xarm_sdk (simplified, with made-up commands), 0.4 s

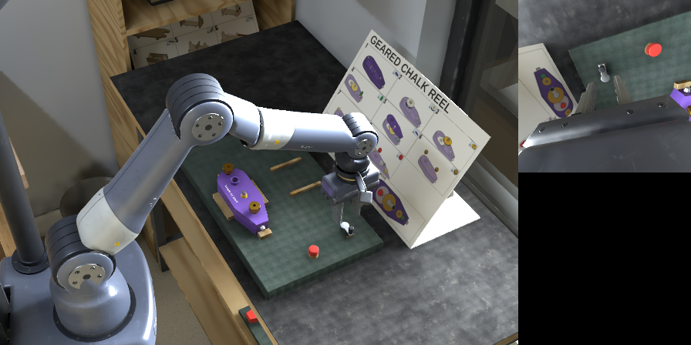R 602 82 79, 0 0 -100, -95 -30 0, 34. Base. Camera 206 -934 1273, 14 69 -71, 98 -20 0
arm.set_servo_cartesian([601.8, 81.9, 79.2, -179.8, 0.1, -72.7])
arm.set_gripper_position(265)
base.move(0.0, 0.0, 0.0)

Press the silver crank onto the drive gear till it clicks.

arm.set_servo_cartesian([600.1, 81.6, 71.8, -179.7, 0.1, -73.0])
base.move(0.1, 0.0, 0.0)
